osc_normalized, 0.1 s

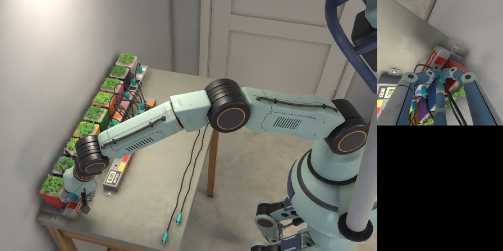R 687 290 920, 41 -1 -91, 91 0 41, 7, tips 0 -11 145, 10 6 145, -10 6 145. Base. Camera 214 810 1909, 16 -65 -74, -97 -23 0

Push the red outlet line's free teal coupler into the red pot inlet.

[0.004, -0.011, -0.009, 0.000, 0.000, 0.000, 0.68, 0.000, 0.000, 0.000, 0.000, 0.000, 0.000, 0.000, 0.000, 0.000, 0.000, 0.000, 0.000]
